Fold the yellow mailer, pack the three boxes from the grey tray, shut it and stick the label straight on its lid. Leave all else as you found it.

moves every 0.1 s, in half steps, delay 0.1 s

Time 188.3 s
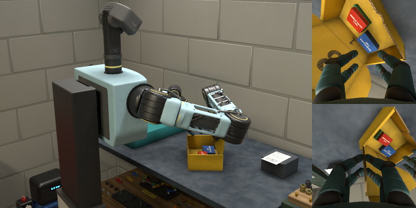C518 R567660641521594527443489581000t519493631i519507631m481508630r481494631e562615550 L550670689557582494447542574038t519532631i519478631m481478631r481534631e444641691

R488502498500502489500 L485484538521542487500t500488500r500488500
R482504499500502483500 L485484538521542487500t500499500i500502499m500502499r500498500
R480504499498502479500 L485484538522542489500t500497499i500508498m500508498r500494499
R480504499497502477500 L485486538522542489500t500499500i500501500m500501500r500498500
R480504499499502477500 L487486538522542489500t500494499i500505499m500505499r500493499
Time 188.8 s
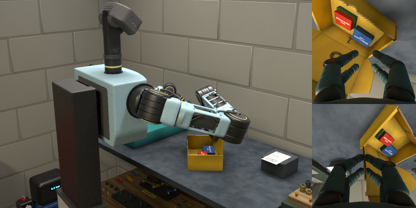C518 R565661641532591526443496582000t519493631i519507631m481508630r481494631e562616552 L548668696560579489472534590026t519525631i519482630m481482630r481525631e439637696

R482504499500502478500 L492486538521544487500t500497500i500496501m500496501r500497500
R482504499499500481500 L494486539521544487500i500501500m500501500r500496500
R485504500500500483500 L498486538521544487500i500496501m500496501r500500501
R488502498499500487500 L502488538521542487500
L507488538521542487500r500501500
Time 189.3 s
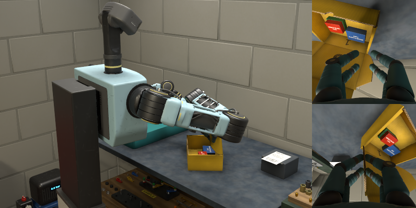C518 R562662641544586526443504582000t519493631i519507631m481508630r481494631e562617554 L547665704562576481504521598026t519522631i519480631m481480631r481522631e438634698

R495500498500500496500i500486494m500489495r500510496 L511488537521542487500i500498500m500498500
L512490536523542488500
L516490534523542488500
R499498498 L518490534523542488500
L522492532521542487500
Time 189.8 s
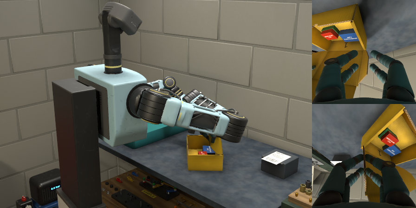C518 R561662641545586525443505582000t519493631i519507631m481509630r481494631e561617555 L550664712562574474534505594027t519522631i519478631m481478631r481522631e444631699

L531496518518540491500
L541502501514536492500
L546504481511528496500
L547506468507518497500
L545504462504510499500
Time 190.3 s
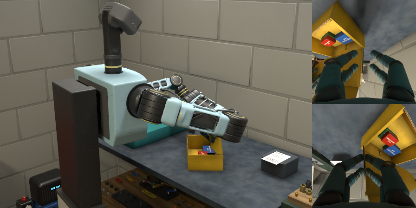C518 R562662642545586525443505582000t519493631i519507631m481509630r481494631e561617555 L558664713558574466555495583028t519522631i519478631m481478631r481522631e457628697

L541500464502506499500
L530500473
hold
L505498491
hold
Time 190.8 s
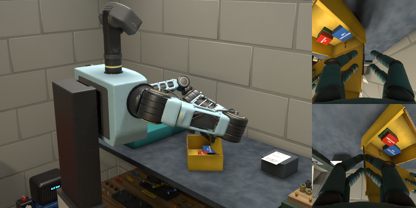C518 R562662641545586525443505582000t519493631i519507631m481509630r481494631e561617555 L564665708557574465557494582028t519522631i519478631m481478631r481522631e462627695

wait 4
R499498496
hold
hold
R499500496501502497500 L497498497t500496500i500505500m500505500r500496500
R497500497500502496500 L495500498501502497500
R497500497500502496500 Lt500496500m500505500r500496500
R495500498500502496500 Lt500496500i500505500m500505500r500496500
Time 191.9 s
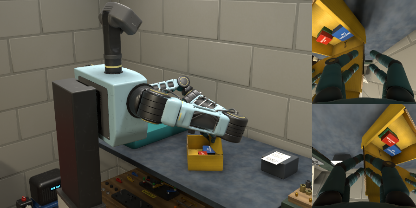C518 R561662641546585525444506583000t519493631i519507631m481509630r481494631e561617555 L564665708558574465557493582021t519519631i519482631m481482631r481519631e462627695

R497500499500502496500 L497498497t500496500i500505500m500505500r500496500
R497500499500502496500 L496498495t500496500m500505500r500496500
R497500497500502496500 L496498495499502498500t500496500i500505500m500505500r500496500
R497500497500502496500 L494500496499500498500t500496500i500505500m500505500r500496500
R500500496500500496500 L489500494499494498500t500496500i500505500m500505500r500496500
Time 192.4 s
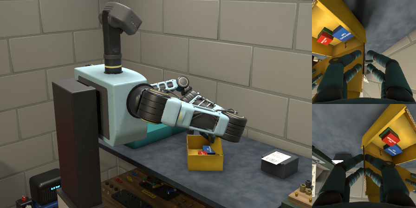C518 R561662641549584524445508583000t519493631i519507631m481509630r481494631e561617556 L563665708558573465558493581008t519513631i519489631m481489631r481514631e461628695

R502500495501498497500 L481500490500486500500t500496500i500505500m500505500r500496500
R507500491503496497500 L467500483500474500500t500496500i500505500m500505500r500496500
R508500488504494499500 L458500476499464498500t500501500i500505500m500501500r500496500
R510500487504494499500 L455498473499462498500m500500499r500498500e417522514
R509500490504494499500 L459498473497466497500t500496498i500504498m500506497r500497498
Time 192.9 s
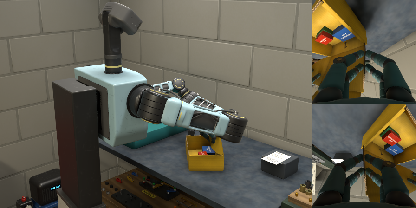C518 R562663640550583526443508582000t519493631i519507631m481509631r481495631e562617554 L558665706563573474545492589001t519511631i519494631m481492632r481509631e449633697

R508500493504494499500 L464498476497472497500t500491497i500507496m500511495r500492496
R508500493502494499500 L469500476497474499500t500489496i500510494m500514494r500489495
R506500493502494499500 L469498478497472499500r500489495
R506500493 L469498476497472499500t500492497i500511494
R506500493504496499500 L468498474497472499500
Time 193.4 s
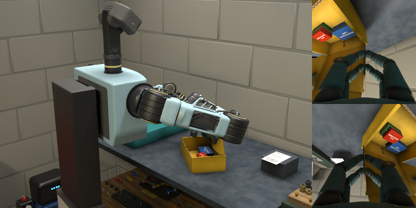C518 R564663639549582530440507579000t519493631i519507631m481509631r481495631e562617550 L551665701569572489523494597000t519509630i519495630m481494631r481508630e437635698

R506500493504496499500 L468498474497472499500
R506500493504494499500 L470500473497470499500
R506500493 L470500473499470498500
R504500494502494499500 L470500473499470498500
R505500496504494499500 L470500473499472498500
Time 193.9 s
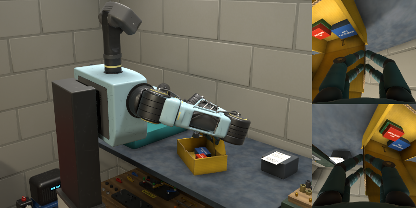C518 R565663639548581533437506577000t519493631i519507631m481509631r481495631e562616548 L545665697570571503502494600000t519509631i519495630m481494631r481508630e430637697

L472498473497472499500
R503500497504496499500 L474498474497472499500
R503500497503496501500 L474498474499472498500
R503500497503494501500 L474500472499472498500
R503500497504494500500 L469500465499466498500
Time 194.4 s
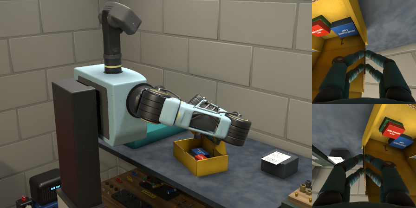C518 R566663638547581536434505575000t519493631i519507631m481509631r481495631e562616545 L540665693569571514484495599000t519509631i519494630m481494631r481508630e426640694

R503500497504492500500 L466500460499462498500
R503500497504494499500 L469500461499462496500
R501500497504494499500 L475498469499470496500
L484498481499480498500
hold
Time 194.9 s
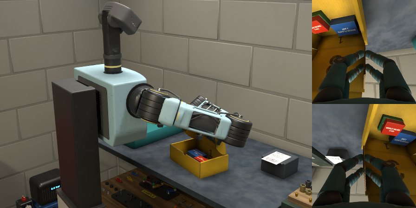C518 R566663638545580539431503572000t519493631i519507631m481509631r481495631e562616543 L534665686566569530462497592000t519509631i519494630m481494631r481508630e426645689

hold
hold
hold
R496500501500504500500t500508497m500487494r500509495 L499498496497494499500
R493500505500508500500 L498498494497486499500
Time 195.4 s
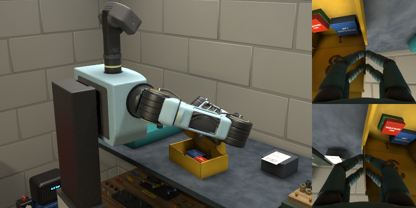C518 R566663638545580540431503572000t519493631i519507631m481509631r481495631e562616543 L533665686565570532459497591000t519509631i519494630m481494631r481508630e426646688

R490500508503520501500 L501498493497480497500
R489500511505532502500 L503498490497478497500
R487500512509538501500e494512543 L503500490496476495500
R486502508510536498500 L502502488497476493500
R484508502513526490500 L495508487504482488500
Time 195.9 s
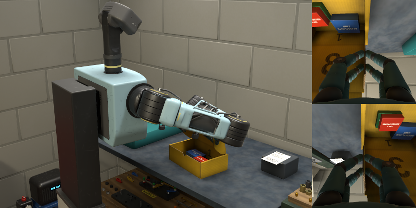C518 R565663640551579533446500584000t519493631i519507631m481509630r481494631e562618550 L534666684561569539445501584000t519509631i519494630m481494631r481508630e430649684

R480514493517516482500 L488514486511490480500
R475520486519508473500 L481522484517496472500
R474528483523504465500 L476528484522498463500
R471532482525502462500 L474534484525500460500
R473536481528500458500 L475538482527500459500
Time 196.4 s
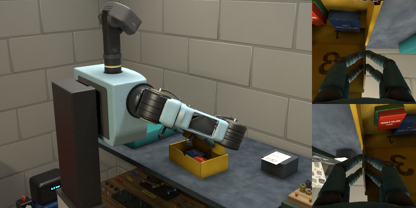C518 R561667638567564538452498588000t519493631i519507631m481509630r481494631e559624550 L531670682571551549442502581000t519509631i519495630m481494631r481508630e420651680

R474540483528498456500 L476540484527500459500
R476540484524496458500i500488494 L481540484525502460500
R482528488518496469500 L486528486518502471500
L492516490
R496506495
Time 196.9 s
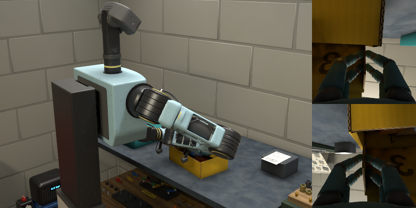C518 R557673636579540547450497586000t519493631i519507631m481509630r481494631e556630550 L528676680580525555443503582000t519509631i519495630m481494631r481508630e412653674

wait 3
R499500498t500504498i500494497m500494497r500505498 Lt500488494i500517491m500517491r500483492
Rt500501500i500499500m500499500r500499500 Lt500486493i500519489m500520489r500481490
R497500497t500498500i500502500m500502500r500498500 Li500520489
Rt500496500i500504500m500504500r500496500 Lr500481489
Rt500489500i500511500m500511500r500489500
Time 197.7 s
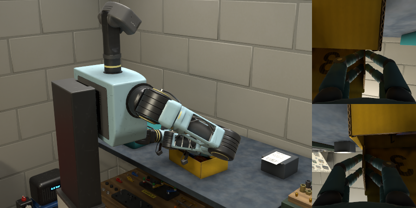C518 R557674636579539548450497586001t519491632i519508631m481510631r481492631e555631549 L528676680580524555443503582000t519508630i519495630m481494631r481508630e412653673

Rt500487499i500512500m500512500r500488500
Rt500491499i500509500m500507500
R499498498t500497499
Rt500501500
hold
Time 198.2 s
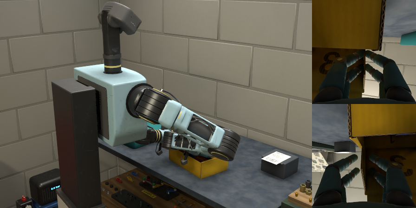C518 R557674636579539548450497586024t519480631i519520631m481520631r481480631e555631549 L528676680580524555443503582000t519508630i519495630m481494631r481508630e412653673

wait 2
R497496497
R494496496
R482490488e503496503
R466484479
R442476469494496500500
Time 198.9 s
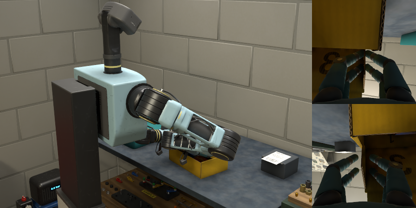C518 R553672634579539548449497586024t519480631i519520631m481520631r481480631e556631550 L528676680580524555443503582000t519508630i519495630m481494631r481508630e412653673

R416474458480492499500
R408472459467486498500
R416474469460480497500
R434474481459476495500e504486531
R451476492459474495500
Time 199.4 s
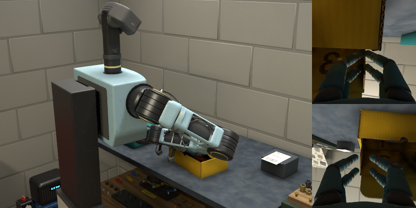C518 R539667628575547547441514580024t519480631i519520631m481520631r481480631e555631553 L528676680580524555443503582000t519508630i519495630m481494631r481508630e412653673

R460476497460472497500
R465476499460472497500
R466476501462472496500
R469474504461472494500
R472474505463470493500
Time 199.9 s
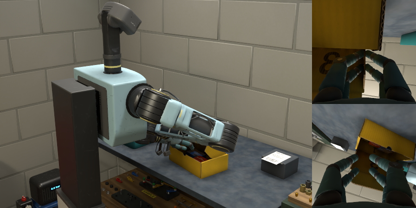C518 R531663628567558546428535560024t519480631i519520631m481520631r481480631e556626558 L528676680580524555443503582000t519508630i519495630m481494631r481508630e412653673

R473472507462470492500
R475472508464470491500
R476470510463470489500
R477468512465470488500
R479468513466468486500
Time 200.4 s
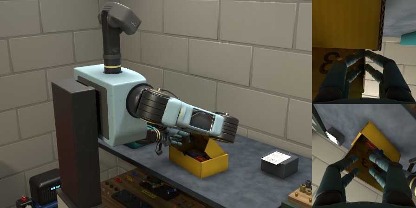C518 R526657630562566544421553532024t519480631i519520631m481520631r481480631e557621565 L528676680580524555443503582000t519508630i519495630m481494631r481508630e412653673

R482468514468468485500e501454540
R484468515467468483500e506442541
R490470517469470482500e503428544
R494472517468470480500e498418544
R496478517469470478500e499414539
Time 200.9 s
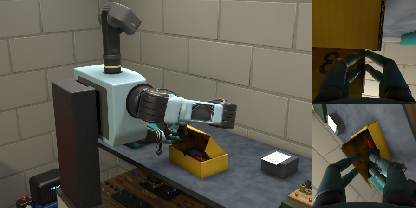C518 R523651633560568542425566501024t519480631i519520631m481520631r481480631e557609574 L528676680580524555443503582000t519508630i519495630m481494631r481508630e412653673

R500482517471470477500e493416535
R507486517472470474500e491416532
R512488519472470474500e488416524
R520494522478474472500e484426524
R529504525487480473500
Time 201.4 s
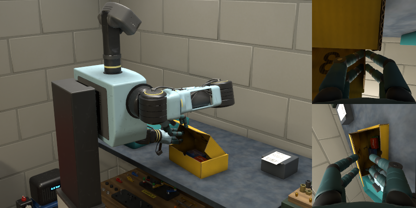C518 R525648638564565542441576473024t519480631i519520631m481520631r481480631e555593580 L528676680580524555443503582000t519508630i519495630m481494631r481508630e412653673

R536512526496488474500
R541520527504494477500
R534518521506496483500
hold
hold
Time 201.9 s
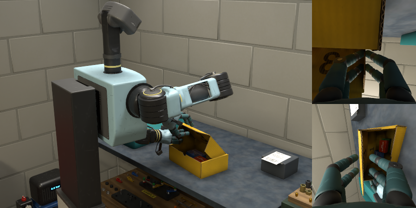C518 R532651643570555546454584470024t519480631i519520631m481520631r481480631e554590583 L528676680580524555443503582000t519508630i519495630m481494631r481508630e412653673

R502500499502500499500
hold
hold
R499500498t500489501i500507501m500494500r500506500
Rt500484502i500509501m500491497r500509497
Rt500484502i500509501
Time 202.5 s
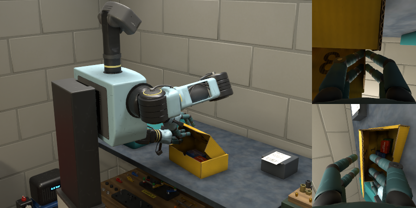C518 R533652643570555546454584470041t519469633i519525632m481515630r481485630e554590583 L528676680580524555443503582000t519508630i519495630m481494631r481508630e412653673

Rt500484501i500509501m500491497r500509497
Rt500484500i500509501m500493498r500508497
Rt500485499i500509500m500493498r500507497
Rt500488499i500509500m500493498r500508496
Rt500491499i500509500m500493497r500508496
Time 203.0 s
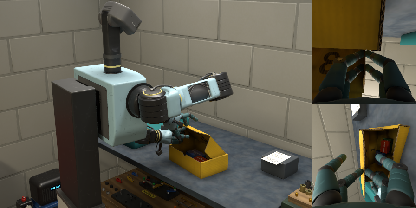C518 R533652643570555546454584470071t519449633i519536632m481508628r481491628e554590583 L528676680580524555443503582000t519508630i519495630m481494631r481508630e412653673

Rt500493499i500509499
Rt500494499i500509499
Rt500494499i500509499
Rt500495500i500508499
Rt500496500i500507500
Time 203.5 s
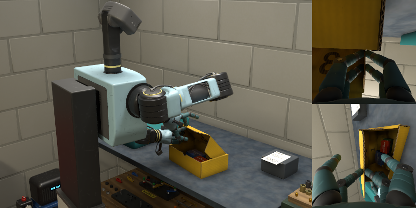C518 R533652643570555546454584470094t519439631i519548632m481507627r481492628e554590583 L528676680580524555443503582000t519508630i519495630m481494631r481508630e412653673

hold
Lt500493497i500510495m500511495r500490496
R499502496501500497500 Lt499500500i500499500m500499500r500499500
R496506495503500497500 Lt500502500i500498500m500498500r500502500
R493512492504500494500 L499498496t500504500i500496500m500496500r500504500
R493512492 Lt500511500i500487500m500487500r500511500
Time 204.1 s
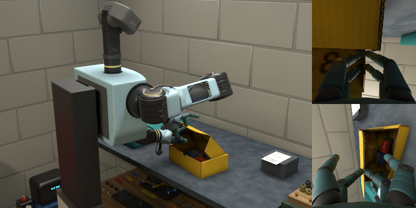C518 R532652643571553546455585471100t519437631i519553632m481507627r481491628e553590584 L528676680580524555443503582001t518510631i519493631m481492631r481509631e412653673

R493508494 L498498494t500512500m500486499r500512500
L496498495t500510500m500490500r500508500
L496498495t500502500m500496500
L496498495
hold
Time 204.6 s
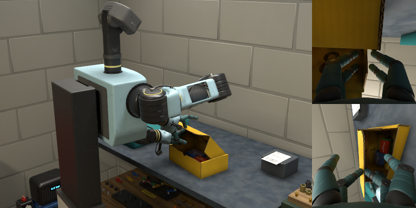C518 R532654642572552547457586472100t519437631i519553632m481507627r481491628e552591585 L527676680580525555443504582025t518522631i519481631m481480631r481520631e411653673

hold
hold
L481492490
L464488480
L443484467
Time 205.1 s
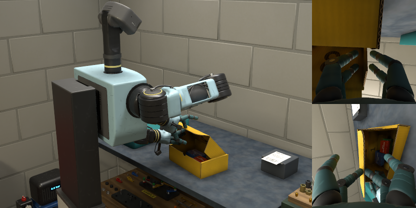C518 R532654642572552547457586472100t519437631i519553632m481507627r481491628e552591585 L524675678580525555443504582024t518521631i519480631m481480631r481520631e409652673

L432480459
L417476456501498502500
L408476464501494504500
L407486499504484511500
L418496542507474519500
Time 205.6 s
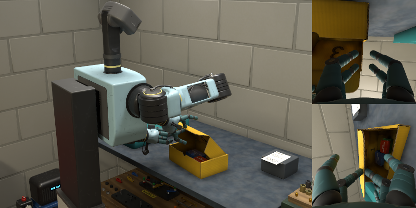C518 R532654642572552547457586472100t519437631i519553632m481507627r481491628e552591585 L509672672578526557441502580024t518521631i519480631m481480631r481520631e398646673

L451502580504470526500
L488504604498472531500
L530502613487478533500e548510534
L562496615480484532500r500500501e576520538
L582492611476488531500e596524539
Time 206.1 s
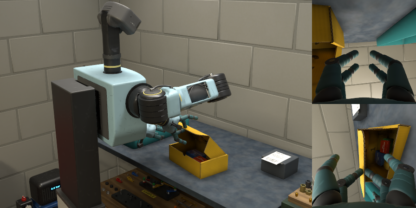C518 R532654642572552547457586472100t519437631i519553632m481507627r481492627e552591584 L507673692560542568429490570024t518521631i519480631m481480631r481520631e401645678

L591490608471490529500e610522537
L598488592466494529500
L602488575463500526500
L602486543459508521500
R499500496 L599486516457514517500
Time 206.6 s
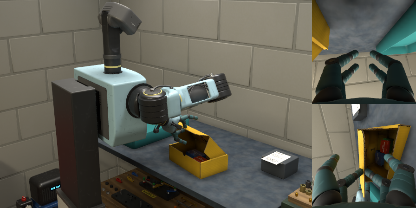C518 R532654642572552547457586472100t519437631i519553632m481507627r481492627e552591585 L528672711547570554429493570024t518520631i519480631m481480631r481520631e425648685

R493506492 L597486495456518514500
R487514488 L597488484456520514500
R484520487499500503500 L594490477455520512500
R483524485 L594492471455520512500
R484522487 L589498458456520514500
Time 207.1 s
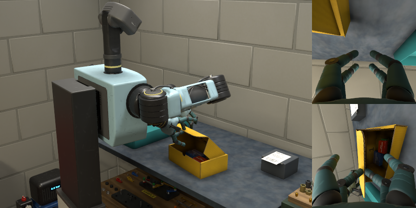C518 R529657641571552546456585472100t519437631i519553632m481507628r481492627e552594586 L547671707544586524438510578024t518520631i519480631m481480631r481520631e447645686

R487520488 L584504442456520514500
R490514491 L578510425457520515500
L573516414457520515500
Rt500499500i500505500 L573518408457520515500
L572520406457520515500
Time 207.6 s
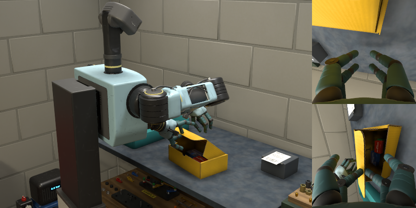C518 R528659640571553546456585472101t519436631i519554632m481507628r481491627e551596587 L562674694537593493446527580024t518520631i519480631m481480631r481520631e468638681

L570520407458518515500
L566518413460518514500
L546512432470512512500
L524506458
hold
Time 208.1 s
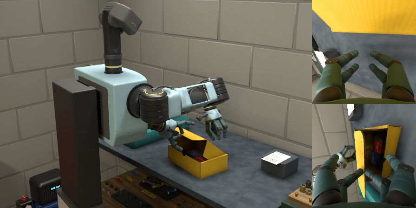C518 R528659640571553546456585472107t519436631i519558632m481507628r481492627e551596587 L574678678526591467452542577024t518520631i519480631m481480631r481520631e487623672

hold
hold
hold
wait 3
L493498499
hold
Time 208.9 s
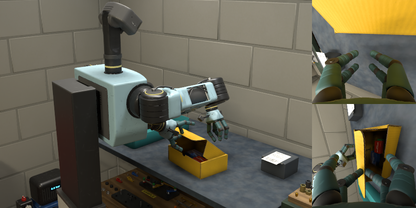C518 R528659640571553546456585472107t519436631i519558632m481508628r481492627e551596587 L574678678525591466452542577024t518520631i519480631m481480631r481520631e487622672

hold
hold
hold
L488516492
L480534487
L474548483
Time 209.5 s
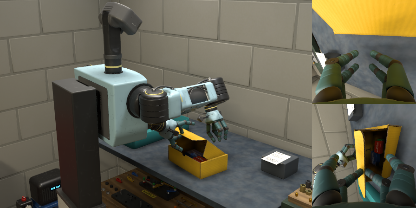C518 R528659640571553547456585472107t519436631i519558632m481508628r481492627e551596587 L572681677525591466451542577024t518520631i519480631m481480631r481520631e486625672

R497502499 L473550481
R493520492 L474540483
R487540488 L474526484
R493546492498498501500 L480512489
R504542499
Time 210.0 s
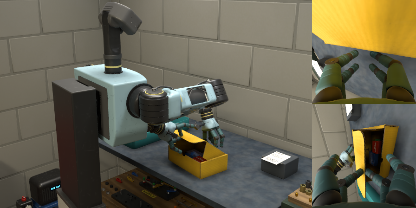C518 R527664639571553547456585471107t519436631i519558632m481508628r481492627e550599588 L568687674526591466452542577024t518520631i519480631m481480631r481520631e480633672

R512536504497500503500
R514532507496500506500
R516530508495500509500m500490495r500506498
R519530510495500509500m500487494r500505499 Lt500499501
R522528513494502507500m500484493r500503500 Li500500501
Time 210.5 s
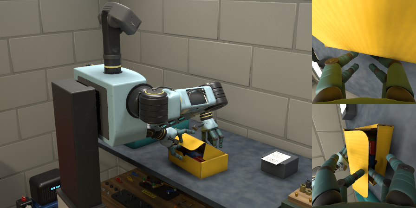C518 R529671640569556546453583469107t519436631i519558632m481517631r481495624e550601587 L568687674526591466452542577024t518520631i519480631m481480631r481520631e480634672

R525526514494502507500m500482492
R523524514r500501502
R522522513496500506500 Lt501499500
R520522511496500506500
R516520508496500506500t500501500m500491496
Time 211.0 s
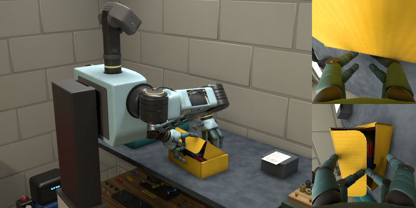C518 R532675642567559545451581467111t519432630i519558632m481507627r481495625e551602586 L568687674526591466452542577024t519520632i519480632m481480631r481520631e480634672

R519524510t500506502i500501500m500491496
R520526511498502505500t500511503 Lt500500499
R514524507496502506500t500516505 Li500500499
R505520502495502509500t500519505
R499518498494500511500t500520505
